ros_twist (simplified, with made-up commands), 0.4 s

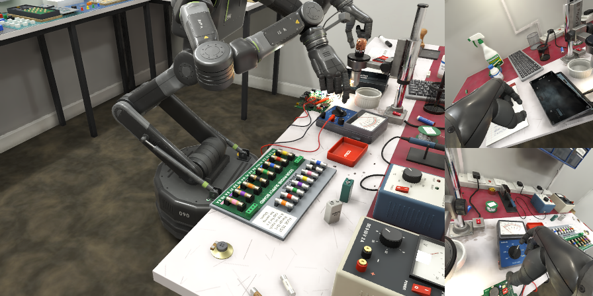R 531 -268 76, 19 16 -97, 63 -77 0, 46, tips 15 4 124, 15 86 122, 6 44 74, -10 41 66, -21 40 59. L 531 109 109, 10 -22 -97, -99 2 -11, 6, tips 15 -31 124, 15 -62 126, 6 -44 74, -10 -40 66, -21 -39 60. Base. Camera 647 -1301 516, -35 77 -53, 91 41 -1

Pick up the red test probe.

right_twist: {linear: {x: -0.062, y: 0.095, z: -0.028}, angular: {x: 0.05, y: -0.03, z: 0.37}}
right_gripper: {position: 0.023}
right_thumb: {thumb_x: 0.004, thumb_y: 0.040, thumb_z: -0.034}
right_index: {index_x: 0.006, index_y: -0.041, index_z: -0.026}
right_middle: {middle_x: 0.000, middle_y: 0.000, middle_z: 0.000}
right_ring: {ring_x: 0.000, ring_y: 0.000, ring_z: 0.000}
right_little: {little_x: 0.000, little_y: 0.000, little_z: 0.000}
left_twist: {linear: {x: 0.000, y: 0.000, z: 0.000}, angular: {x: 0.00, y: 0.00, z: 0.00}}
left_gripper: {position: 0.006}
left_thumb: {thumb_x: 0.000, thumb_y: 0.000, thumb_z: 0.000}
left_index: {index_x: 0.000, index_y: 0.000, index_z: 0.000}
left_middle: {middle_x: 0.000, middle_y: 0.000, middle_z: 0.000}
left_ring: {ring_x: 0.000, ring_y: 0.000, ring_z: 0.000}
left_little: {little_x: 0.000, little_y: 0.000, little_z: 0.000}
cmd_vel: {linear: {x: 0.000, y: 0.000}, angular: {z: 0.000}}
